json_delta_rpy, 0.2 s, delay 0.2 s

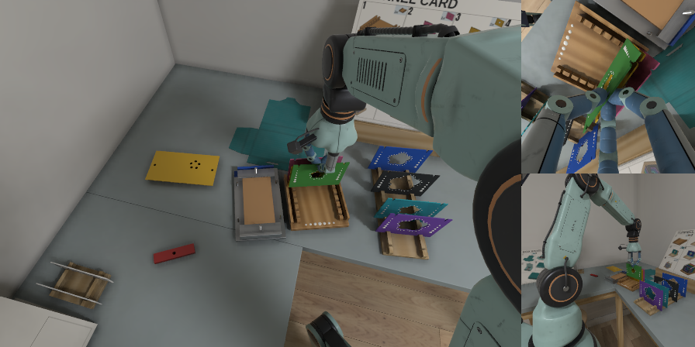R 386 -193 135, 0 0 -100, 86 -52 1, 0, tips 0 -9 147, 7 4 147, -6 4 146. Base. Camera 168 127 638, 45 -32 -83, -58 -81 0

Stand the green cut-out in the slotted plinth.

{"arm": {"position": {"x": -0.2, "y": 0.0, "z": -5.3}}}
